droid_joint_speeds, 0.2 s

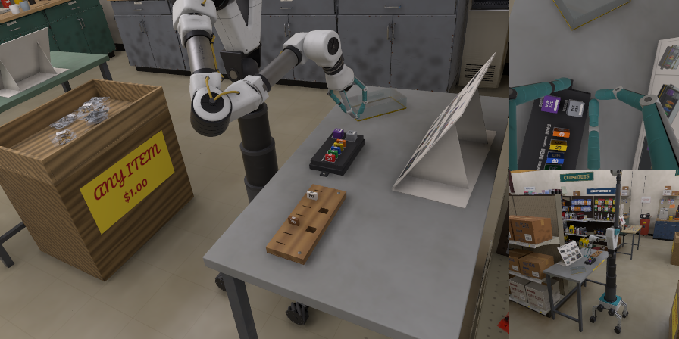R joints 39 44 -66 135 49 -77 91, 426 -6 1001, 17 42 -89, 97 -24 7, 28, tips 0 -45 199, 7 4 200, -8 4 200. Torso joints 530. Base. Camera 884 -1143 1636, -52 65 -55, 83 54 -15

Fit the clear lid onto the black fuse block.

[0.13, -0.80, -0.26, -0.29, -0.31, -0.59, 0.78, 0.84, 0.000, 0.000, 0.000, 0.000, 0.000, 0.000, 0.000, 0.000, 0.000, 0.002, 0.000, 0.000, 0.00]
